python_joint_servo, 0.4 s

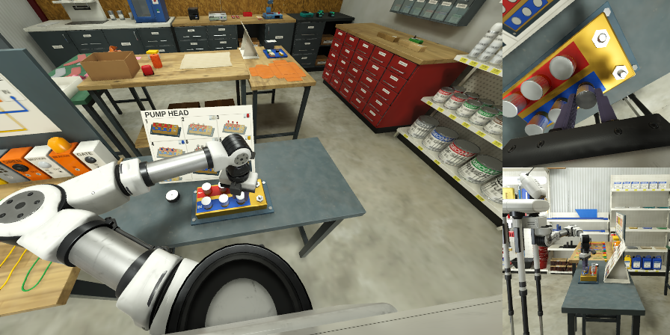R joints -68 96 90 139 86 85 129, 557 -9 86, 0 0 -100, -33 -94 0, 32. Torso joints 667. Base. Head -7 50. Camera 246 -10 604, 64 -8 -76, -12 -99 0
arm.servo_j([-1.186, 1.677, 1.570, 2.427, 1.499, 1.492, 2.245])
arm.gripper.move(0.032)
torso.move(0.667)
base.move(0.000, 0.000, 0.000)
head.move(-0.123, 0.866)

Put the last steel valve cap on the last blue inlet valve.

arm.servo_j([-1.191, 1.653, 1.576, 2.434, 1.523, 1.505, 2.516])
arm.gripper.move(0.043)
torso.move(0.668)
